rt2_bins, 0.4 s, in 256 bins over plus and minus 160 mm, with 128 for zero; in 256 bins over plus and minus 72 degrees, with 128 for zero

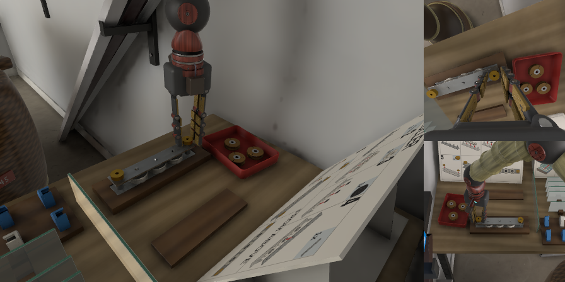R 528 270 69, -1 0 -100, 59 81 -1, 33. Camera 790 -201 418, -32 76 -56, 91 42 5

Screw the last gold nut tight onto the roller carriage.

0 128 128 128 128 128 212 191
